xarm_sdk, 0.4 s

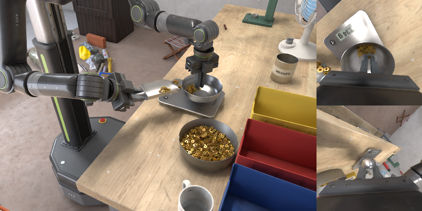R 434 -185 102, 27 77 -57, -66 58 47, 17. L 576 18 61, 0 0 -100, 60 80 0, 8. Camera 796 -787 644, -34 69 -64, 90 44 0
right.set_servo_cartesian([433.7, -184.7, 102.4, 140.5, 41.9, -160.2])
right.set_gripper_position(134)
left.set_servo_cartesian([576.2, 18.1, 60.6, -179.9, 0.1, 142.8])
left.set_gripper_position(60)

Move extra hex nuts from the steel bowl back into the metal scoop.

right.set_servo_cartesian([433.6, -184.8, 102.8, 140.4, 42.1, -160.3])
right.set_gripper_position(1)
left.set_servo_cartesian([583.9, 11.5, 121.7, -180.0, 0.1, 133.0])
left.set_gripper_position(61)
